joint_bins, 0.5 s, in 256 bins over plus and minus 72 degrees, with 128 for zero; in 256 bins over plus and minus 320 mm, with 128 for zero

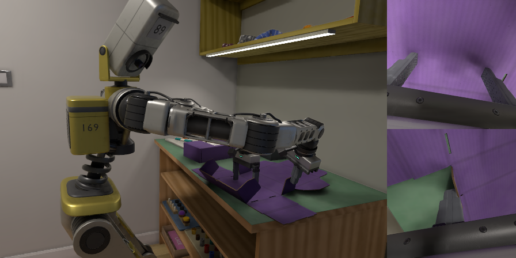R joints 80 43 -82 63 -80 74 -163, 580 -257 68, 13 34 -93, -3 94 34, 0. L joints 83 -12 -101 47 91 -79 59, 495 -89 15, 0 0 -100, 0 100 0, 110. Torso joints 361. Base. Camera -158 -912 400, 45 88 -17, 89 -45 2

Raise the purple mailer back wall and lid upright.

126 117 126 120 136 125 130 1 128 128 128 128 128 128 128 255 127 128 128 128
